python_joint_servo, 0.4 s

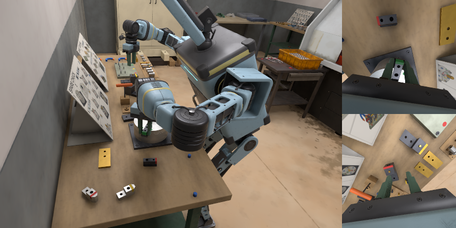R joints 114 85 -66 120 99 -107 78, 379 -433 183, 0 -1 -100, -67 -74 0, 39. L joints 122 39 -93 124 -89 88 -36, 406 137 84, 0 0 -100, 86 -50 0, 27. Torso joints 380. Base. Camera 563 895 661, -28 -80 -53, -95 29 8
right.servo_j([1.997, 1.488, -1.159, 2.100, 1.730, -1.862, 1.364])
right.gripper.move(0.039)
left.servo_j([2.132, 0.685, -1.629, 2.157, -1.550, 1.529, -0.628])
left.gripper.move(0.027)
torso.move(0.380)
base.move(0.000, 0.000, 0.000)

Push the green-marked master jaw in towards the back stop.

left.servo_j([2.134, 0.721, -1.625, 2.137, -1.539, 1.540, -0.684])
